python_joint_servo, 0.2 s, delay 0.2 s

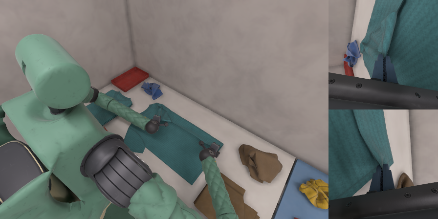R joints 15 51 -49 109 -8 -49 -20, 727 -313 35, 82 0 -57, 57 0 82, 3. L joints 39 39 -86 113 -12 -96 14, 647 154 44, 74 36 -56, -52 -23 -83, 3. Torso joints 866. Base. Camera -3 -470 1124, 51 45 -73, 66 -75 0
right.servo_j([0.269, 0.882, -0.858, 1.902, -0.135, -0.847, -0.341])
right.gripper.move(0.003)
left.servo_j([0.687, 0.673, -1.500, 1.978, -0.203, -1.669, 0.247])
left.gripper.move(0.003)
torso.move(0.866)
base.move(0.000, 0.000, 0.000)

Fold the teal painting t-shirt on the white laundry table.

right.servo_j([0.267, 0.883, -0.857, 1.904, -0.138, -0.848, -0.340])
right.gripper.move(0.000)
left.servo_j([0.679, 0.682, -1.518, 1.993, -0.257, -1.674, 0.259])
left.gripper.move(0.000)
